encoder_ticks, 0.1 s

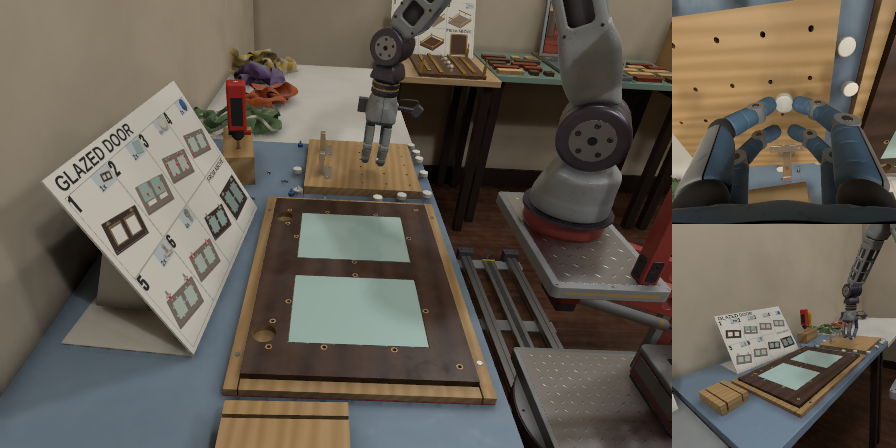R joints 26 19 128 2 30 -114, 685 -186 892, 7 -1 -100, 8 100 0, 16, tips 19 -15 147, 18 17 146, -18 11 146, -18 -12 146. Torso joints 367. Base. Camera 801 875 1356, -3 -85 -53, -100 0 5
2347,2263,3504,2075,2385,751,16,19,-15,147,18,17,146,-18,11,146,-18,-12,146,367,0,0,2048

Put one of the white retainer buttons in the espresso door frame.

2263,2244,3524,2077,2379,805,1,19,-9,145,18,6,143,-18,6,143,-18,-6,143,367,0,0,2048
